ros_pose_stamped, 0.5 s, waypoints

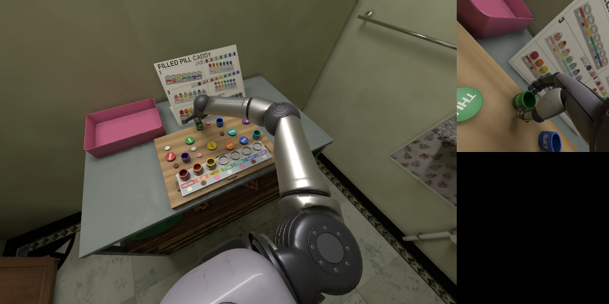R 667 -141 58, 0 0 -100, 100 -1 0, 43, tips 13 11 105, 20 67 106, 5 66 106, -8 33 55. Base. Head -26 55. Camera 116 -33 591, 51 -25 -82, -44 -90 0
pose: {position: {x: 0.6670, y: -0.1408, z: 0.0581}, orientation: {x: -0.709, y: -0.705, z: -0.001, w: 0.002}}
gripper: {position: 0.0432}
thumb: {thumb_x: 0.0129, thumb_y: 0.0106, thumb_z: 0.1048}
index: {index_x: 0.0200, index_y: 0.0667, index_z: 0.1055}
middle: {middle_x: 0.0055, middle_y: 0.0661, middle_z: 0.1055}
ring: {ring_x: -0.0082, ring_y: 0.0335, ring_z: 0.0549}
base: {forward: 0.0000, left: 0.0000, turn_left: 0.000}
head: {pan: -0.456, tilt: 0.960}

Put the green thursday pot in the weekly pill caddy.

pose: {position: {x: 0.6665, y: -0.1407, z: 0.0545}, orientation: {x: -0.709, y: -0.705, z: -0.001, w: 0.002}}
gripper: {position: 0.0169}
thumb: {thumb_x: 0.0130, thumb_y: 0.0170, thumb_z: 0.1048}
index: {index_x: 0.0201, index_y: 0.0557, index_z: 0.1055}
middle: {middle_x: 0.0055, middle_y: 0.0554, middle_z: 0.1055}
ring: {ring_x: -0.0082, ring_y: 0.0334, ring_z: 0.0550}
base: {forward: -0.0001, left: -0.0001, turn_left: 0.000}
